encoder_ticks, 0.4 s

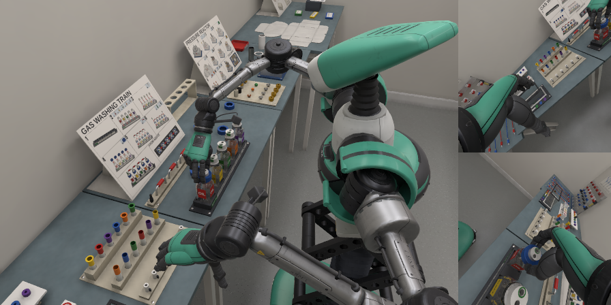R joints 108 40 -107 99 117 -46 -35, 482 -24 131, 0 0 -100, 12 99 0, 41, tips 15 20 124, 24 76 125, 6 75 125, -10 43 56, -22 42 51. L joints 109 107 -75 116 105 -79 -8, 378 432 298, -1 0 -100, -94 34 1, 96, tips 15 12 123, 21 -106 124, 4 -106 125, -13 -107 122, -28 -104 102. Torso joints 238. Base. Camera 231 827 908, 15 -77 -62, -98 -18 -2
3272,2499,831,3177,3379,1522,1645,41,15,20,124,24,76,125,6,75,125,-10,43,56,-22,42,51,3293,3264,1193,3368,3240,1151,1954,96,15,12,123,21,-106,124,4,-106,125,-13,-107,122,-28,-104,102,238,0,0,2048

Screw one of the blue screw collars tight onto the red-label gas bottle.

3465,2471,628,3336,3003,1681,2406,26,19,51,115,22,59,122,6,60,120,-10,42,56,-21,41,51,3294,3263,1195,3368,3240,1150,1954,96,15,12,123,21,-106,124,4,-106,125,-13,-107,122,-28,-104,102,237,0,0,2048
